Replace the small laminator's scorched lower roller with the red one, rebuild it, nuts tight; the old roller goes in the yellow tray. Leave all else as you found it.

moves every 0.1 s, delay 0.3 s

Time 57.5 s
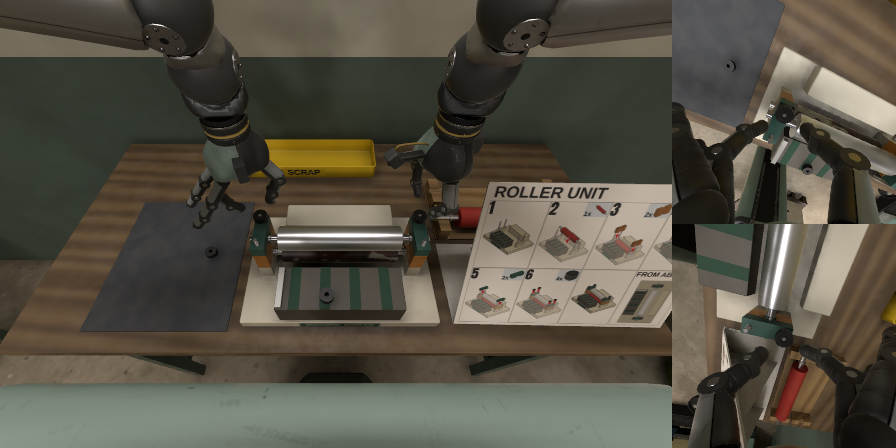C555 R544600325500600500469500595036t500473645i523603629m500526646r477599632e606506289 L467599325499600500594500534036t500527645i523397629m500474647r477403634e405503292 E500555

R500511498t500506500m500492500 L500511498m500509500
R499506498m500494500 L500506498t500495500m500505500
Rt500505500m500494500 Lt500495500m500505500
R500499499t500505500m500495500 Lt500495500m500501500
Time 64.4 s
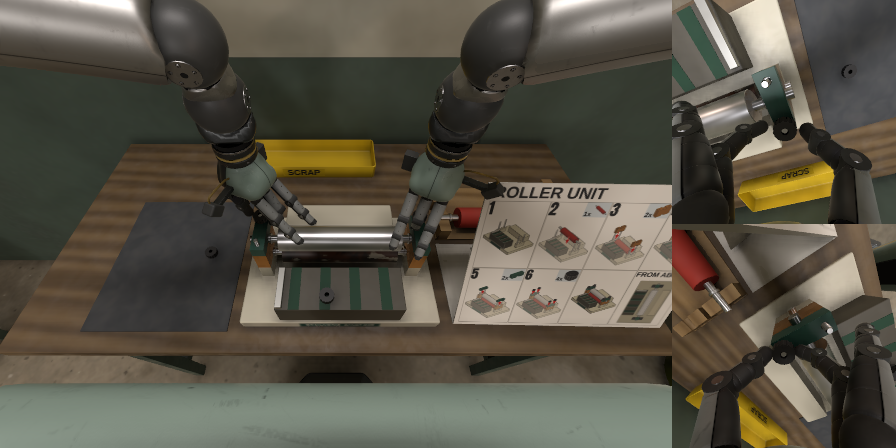C555 R544609325500600500448500415025t500478645i523585643m500520646r477587641e603505290 L468608325500600500413500549036t500527644i523402633m500474646r477399631e403512297 E500555

R501499499500554499500t500499500m500502500r500508493e501506504 L500499499500554500500
R501500499500554499500i500504497 L499500499499553500500
R499499499500553500500i500504496r500507494e501507503 L499499499500552500500i500494494e505492497
R499499499500553500500i500504496r500508493 L500499499500554500500
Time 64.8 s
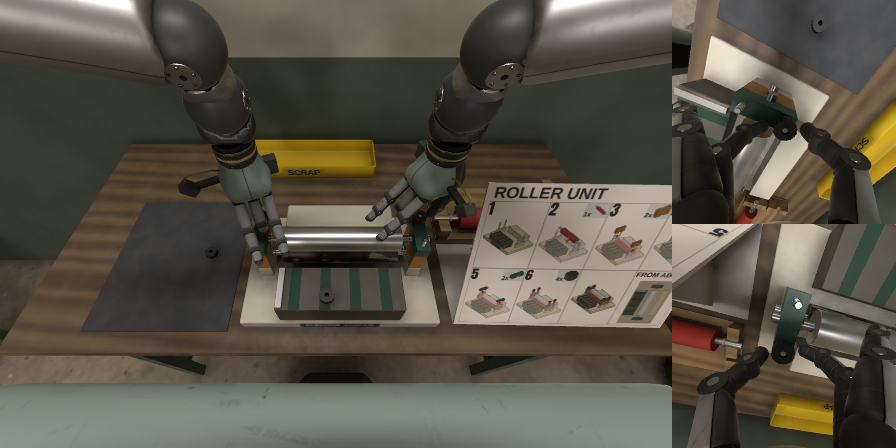C555 R544609325500600500403500477035t500472645i523594637m500525646r477596635e605508292 L468608325500600500474500596036t500528645i523402633m500474647r477399631e404509296 E500555

R501499499500553500500t500501500i500505495m500499500r500506495 L500499499500554500500t500498500i500495496m500502500r500498498
R501500499500553500500t500505500m500496500e502506503 L500499499500553500500t500495500m500505500e505494498
R500500499500550500500 L500499499500549500500t500495500m500505500
R499499499500531500500m500496500 L500499499500530500500t500495500m500505500
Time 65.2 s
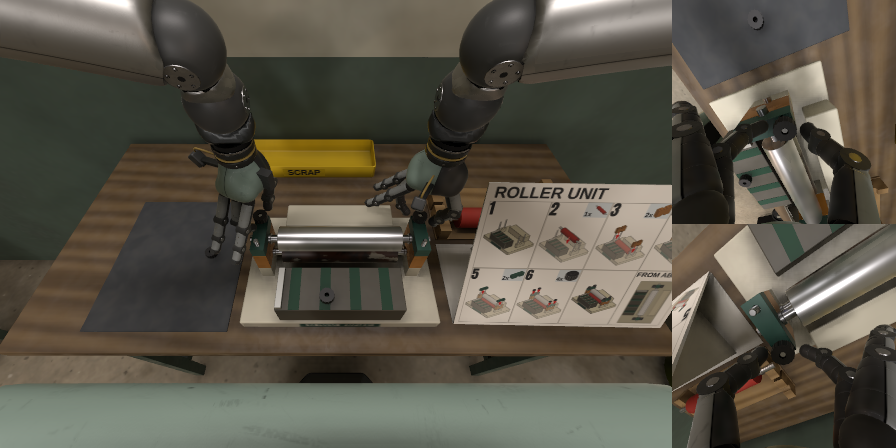C555 R544609325500600500416501555036t500472645i523597634m500526646r477600632e606510293 L468608325500600500552500586036t500528645i523401633m500474647r477399631e406506295 E500555

R500499499t500504500m500496500 L499500499500510500500t500497499m500504499
Rt500504499i500504496m500493499r500499500 L500499499500502500500t500490497i500502502m500514495r500500499
Rt500501500i500505496m500500501r500500499 L500499499t500498499i500500499m500503499r500497497
R500499499500496500500t500502500m500498500r500500499 L500499499500496500500t500492497i500502502m500512496r500499499
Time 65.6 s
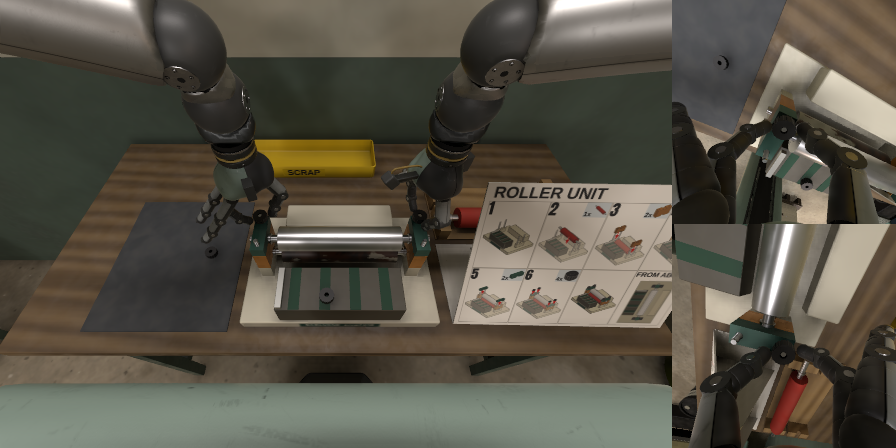C555 R544609325500600500468500595028t500476645i523598634m500522646r477602629e607513293 L468608325500600500593500536027t500524645i523398629m500479647r477400632e407504294 E500555

R500499499500478500500t500509498i500503498m500488496r500498502 L500499499500477500500t500486495i500505504m500520492r500501500
R499499499500458500500t500515494i500497502m500478490r500497503e495494499 L500499499501458500500t500484494i500506505m500523490r500504503e498505503
R499499499500449500500i500493506m500479491r500494504 L500499499501449500500t500485495i500507506m500522491r500505504
R499499498501446500500t500513495m500482493r500494505e494493499 L500499498501446500500t500487495i500506505m500520492r500504503
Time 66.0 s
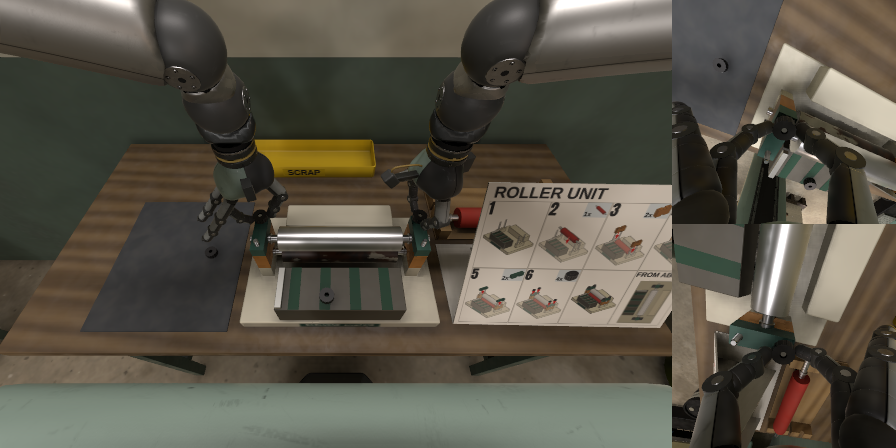C555 R544609325500600500467500594025t500478645i523600632m500520647r477602629e607513293 L468608325500600500593500536023t500522644i523400631m500481646r477402633e407504294 E500555

R500499498501447501500t500511497i500494505m500485495r500494505 L500499499500447500500t500488496i500506504m500519493
R500499498500447501500t500510497i500493505r500493504e496493498 L500499499500447500500m500517494r500502501e499506503
R500499498500447500500i500495503m500486495r500493504 L500499498501447500500t500489496i500502502m500516494
R499499498500445500500t500508498i500497502m500487496r500493504 L500499498501446500500t500490497i500505503m500515495
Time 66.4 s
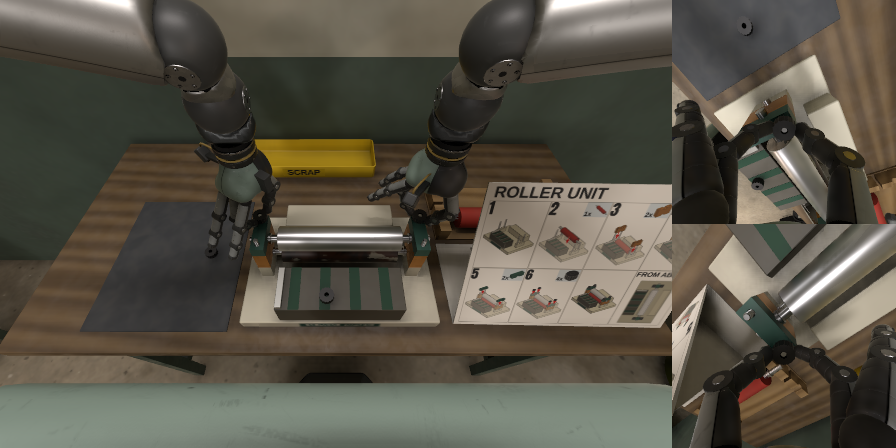C555 R544609325500600500414501550021t500480644i523596635m500518646r477596634e605510292 L468608325500600500547500588021t500521644i523407637m500482646r477409639e405507295 E500555

R499499498500446500500t500507498i500497502m500489497r500495503e495493499 L500499498500446500500t500491497i500504502m500514495r500503502e498507504
R500499498500446500500t500505499i500497502m500492498r500497502 L500499499500446500500t500493498i500501500m500510497
R500499498500447500500t500502499i500499501m500497499r500501499e495493498 L500499498501447500500t500498499i500495497m500504499r500501501e499506503
R500500498500451501500t500500499i500501499m500500499r500503498 L500499498501451500500t500500499i500494497m500499500r500499499
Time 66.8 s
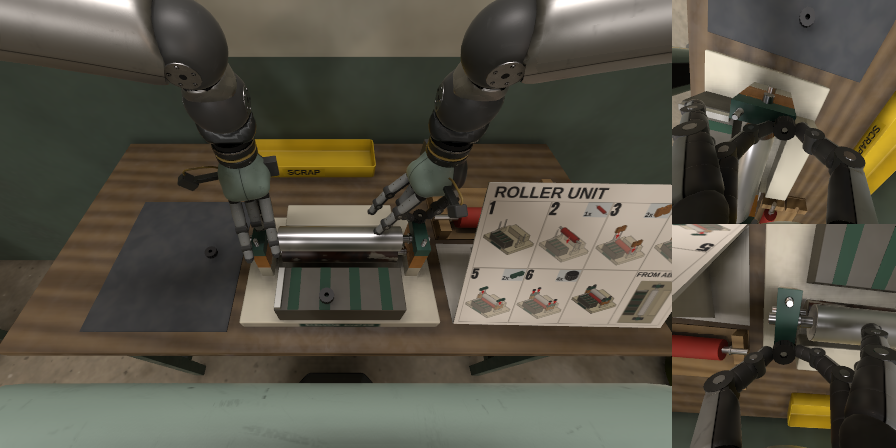C555 R544609325500600500404500473021t500480645i523589640m500518646r477589639e604507291 L468608325500600500470500595021t500521644i523410640m500482646r477411640e404510296 E500555

R500500499500469501500m500501500 L500499498500469500500t500501500i500494496
R500499499500493500500t500500499i500502499m500501500 L500500499500493500500i500496497m500499500r500498498
R500499499500520499500t500499500i500501499m500501500e497501503 L500500500500520500500t500501500i500497498m500499500
R500499499500543499500t500497500i500501499m500503500 L500499499500542500500t500503500m500497500r500494496
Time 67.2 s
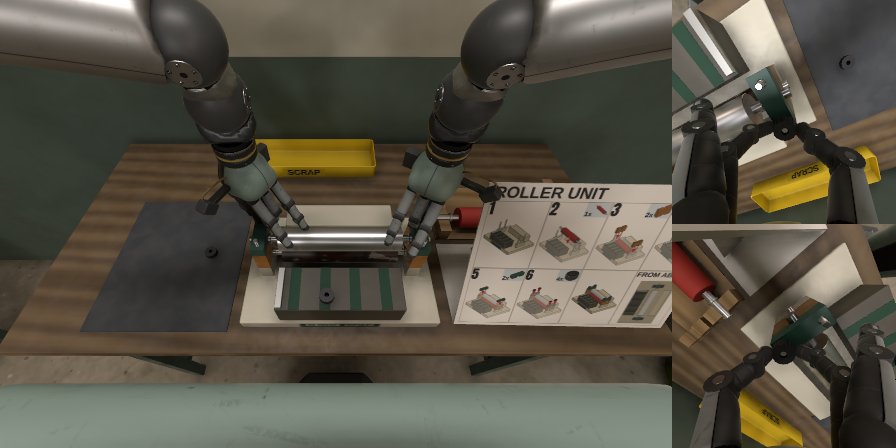C555 R544609325500600500452500413023t500478645i523589640m500519646r477587639e603504290 L468607325500600500411500545023t500522645i523414642m500482646r477412641e403512297 E500555

R500499499501552500500t500495500i500507495m500505500r500505497e503506504 L500499499500551500500t500505500i500495497m500494500e504493497
R500500499501553500500t500495500m500505500r500509494 L500499498500554500500t500506500i500492494m500494500r500487490
R500499499500553500500i500517488r500510493 L500499499500553500500t500503500i500492494m500496500r500489492
R500499500500554500500i500512491r500508494e501507504 L500499499499554500500t500501500i500493494e505493498
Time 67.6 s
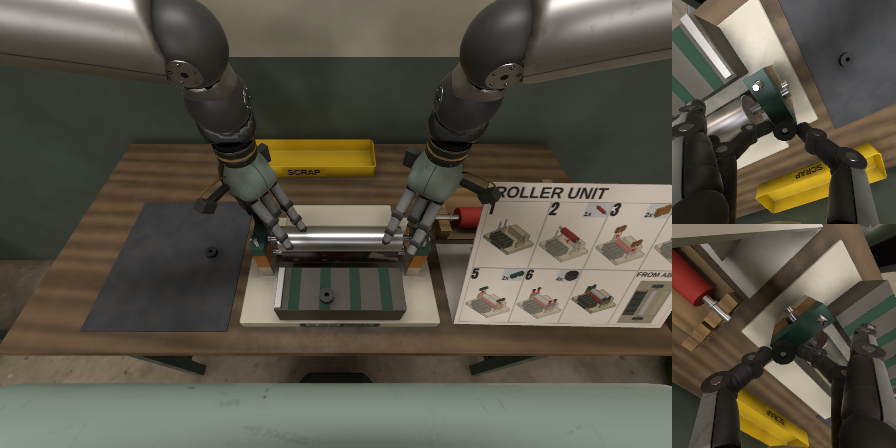C555 R544609325501600500433500426026t500477644i523584643m500521646r477589638e603505291 L468608325500600500423500564027t500524645i523410639m500479646r477415642e403512297 E500555

R500500500500553499500m500501500r500506496 L500499499499553500500i500494495r500493495
R500499499500553499500r500503498 L499499499500553500500r500490491
R500499499500554500500i500504497r500502499e503507503 L499500499500554500500r500492493e504493497
R500499499500554500500t500501500i500507494m500499500 L500499499500554500500t500499500m500501500
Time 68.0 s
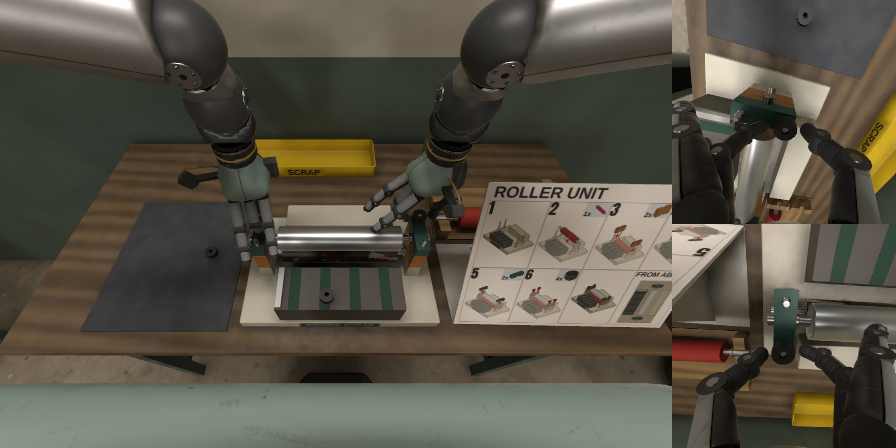C555 R544609325500600500400500497035t500472644i523595636m500525646r477598632e605508292 L468608325500600500493500600036t500528645i523401633m500474646r477407637e404509296 E500555

R500499499500553500500t500504500m500495500 L501498499500554500500t500496500i500499499m500504500
R501500499500550500500e502506503 L500499499500549500500e504493498
R500500499500531500500t500504500 L500500499500530500500t500496500m500504500
Rt500504500m500497500 L499500498500511500500t500496500m500504500
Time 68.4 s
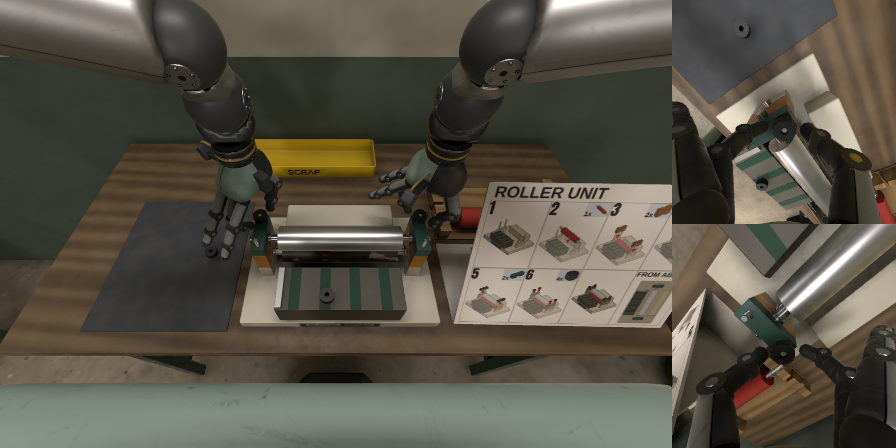C555 R544609325500600500429500570036t500472644i523598634m500526646r477603629e606511293 L468607325500600500567500574036t500528645i523398630m500474646r477399630e406505294 E500555

R500499498500501500500t500504500 Lt500498500
Rt500504499i500501499m500492498r500499501 Lt500492498i500501500m500512496r500503503
R500499499500496500500t500511496i500498501m500481493r500497503 L500499499500496500500t500498500i500498498m500501500r500499500
R500499499500478500500t500518493i500495504m500471487r500494505 L500499499500478500500t500495499i500499499m500507498r500501501
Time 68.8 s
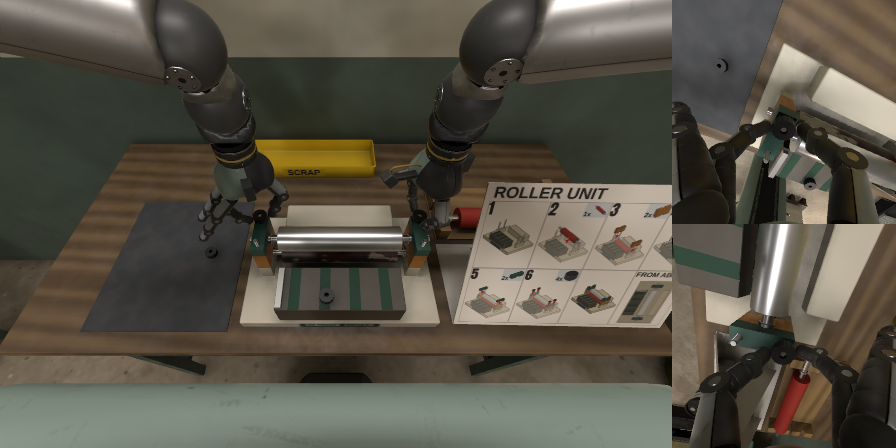C555 R544609325500600500469500595027t500476644i523601631m500521646r477603629e607513293 L468608325500600500594500534027t500524645i523399631m500479646r477398630e407503294 E500555

R500499499500458500500i500493505m500474488r500493506e496495499 L500499499501457500500t500488496i500500499m500517494r500503502
R499499498500449500500t500516495i500495504m500476490r500493505 L500499499501449500500t500484494i500504503m500525489r500506505
R500499498500446501500t500513495i500497502m500479491r500494505e496493498 L500499499500446500500t500486495i500506504m500522491r500507505e499506504
R500499498500446501500t500511496i500499501m500481492r500493505 L500499499500447500500t500487495i500505504m500519492r500505504
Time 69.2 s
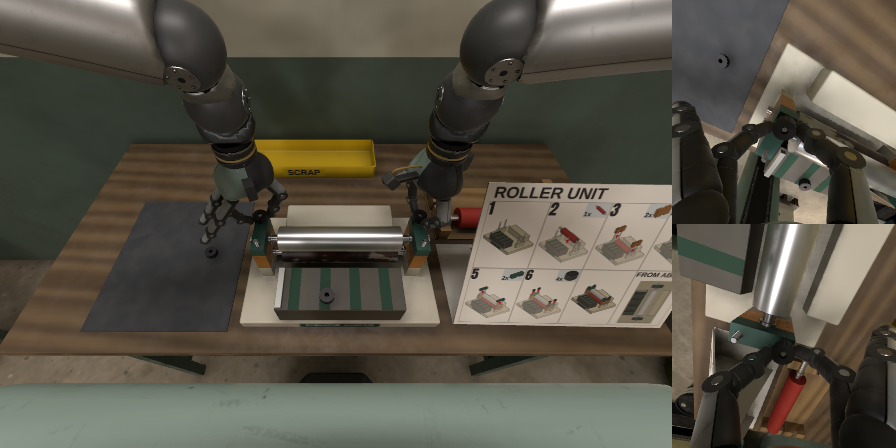C555 R544609325500600499456501590021t500479644i523597634m500517646r477600632e607513293 L468608325500600500588500547023t500522645i523401632m500481646r477399630e406504294 E500555

R500499498501446500500t500510497i500499501m500484494r500493504 L501499499501447500500t500489496m500516494r500504503
R500499498500447500500t500508498i500498501m500485495r500495503e495493499 L500499499501447500500t500491497i500501500m500513495e498507504
R500499498500446500500m500486495r500496503 L500499499500446500500t500492498m500512496
R500499499500446500500t500507498m500487496r500494503e495493498 L500499499500446500500i500501500m500511497r500501501
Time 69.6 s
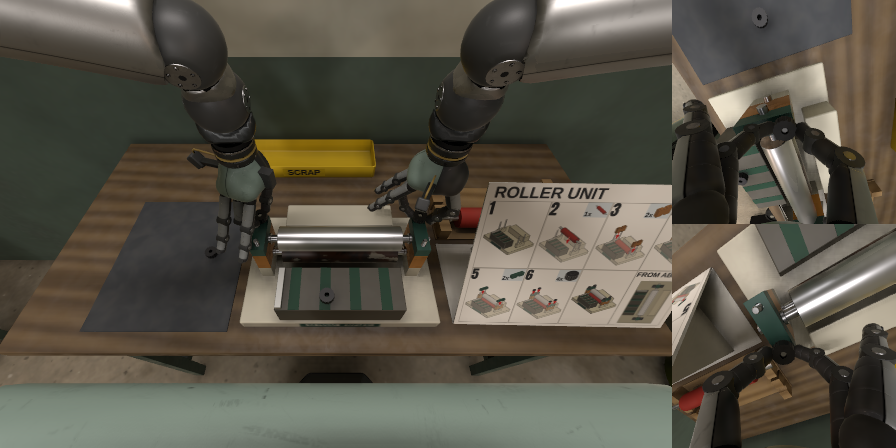C555 R544609325500600500405500532021t500479644i523590639m500518646r477592638e605509292 L468608325500600500528501596020t500521644i523410639m500483646r477409639e405507295 E500555

R500499499500447501500t500505498m500491497r500496502 L500499499501446500500t500494498i500502501m500508497
R500499498500448501500t500502499m500497499r500500499e496493497 L500499499501447500500t500498499i500500501m500503499r500499500e499505503
R500499498500451500500t500499500i500504498m500500499r500505497 L500499499500451500500t500500499m500500499
R500499499501469500500m500501500r500504498 L500499498500470500500t500501500i500499500m500499500
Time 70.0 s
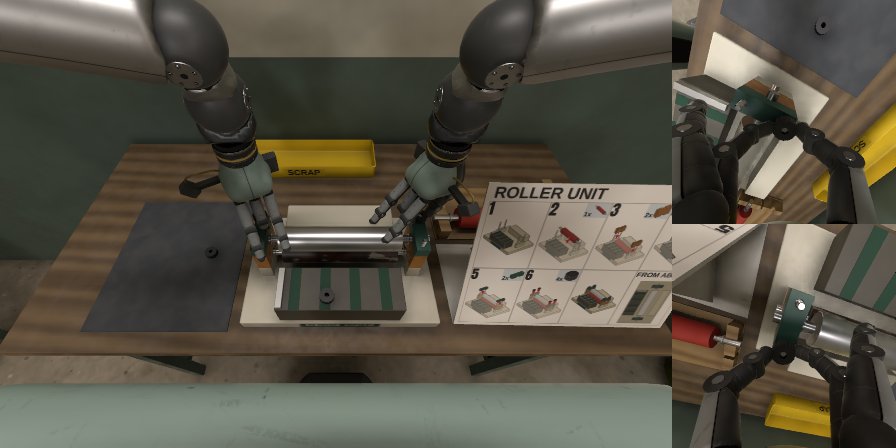C555 R544609325501600500412500453021t500479644i523584643m500518646r477586642e604506291 L468608325500600500450500587021t500521645i523412640m500482646r477410640e404510296 E500555

R500500499500492500500t500499500 L500500498500493500500
R500499499500520500500t500499500m500501500 L500499498500520500500t500501500m500499500
R500499499500543500500t500497500m500503500e502506503 L500499499500542500500t500503500m500497500e503494498
R501500499500552500500t500494500i500505496m500506500r500505497 L500499499500552500500t500506500i500496497m500495500r500495496
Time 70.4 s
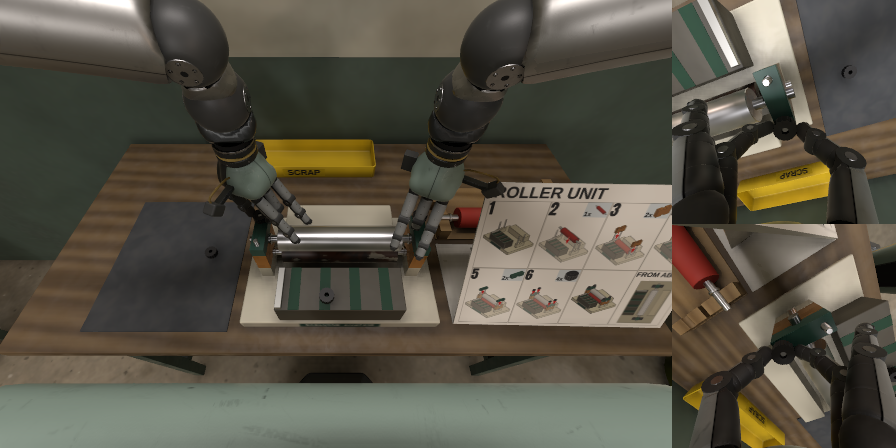C555 R544609325500600500458500409024t500478644i523586642m500519646r477587641e603504290 L468608325500600500408500538024t500523645i523411640m500481646r477411640e403513297 E500555

R500499499500553499500t500495500i500509494r500510493 L500499499500553500500i500492494m500495500r500491493
R500499499500553499500t500497500i500512491r500510493e501506504 L500499499500553500500t500503500r500493495e504493498
R499499500500553500500i500510492r500507494 L500500499500553500500r500493495
R500500499500553500500i500507494r500507494e502507503 L500499498500553500500m500499500r500490492
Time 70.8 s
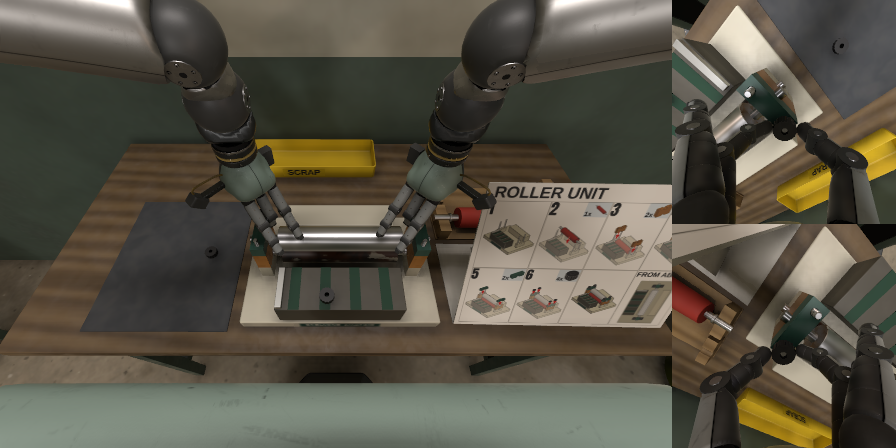C555 R544609325500600500419500441030t500475645i523588641m500522646r477588640e604506291 L468607325500600500438500578029t500525645i523410640m500478646r477411640e403511297 E500555

R500500499500553500500i500504496 L500499499500553500500i500496497r500493494
R500499499500554499500r500506494 L500499499500554500500i500496497r500496496e506492498
R501499499500552499500t500501500i500502498m500498500r500504496 L499499499500552501500t500499500i500493494m500501500r500497497
R500499499500552500500t500504500m500495500e502506503 L500499499500552500500t500495500m500504500
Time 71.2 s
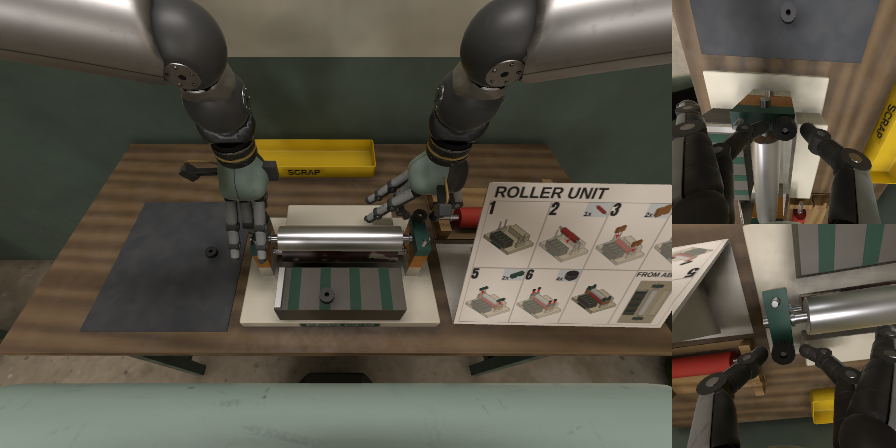C555 R544609325500600500401500517036t500472645i523600632m500526647r477597634e605509292 L468607325500600500513500599035t500528645i523405636m500475646r477403634e405508295 E500555

R500500499500550500500 L500500499499550500500
R500499499500531500500t500504500m500495500 L500499499500531500500t500495500m500504500
Rt500504500 Lt500498500m500501500
Rt500501500m500497499 L499499499500501500500t500495499i500501500m500508498r500497497
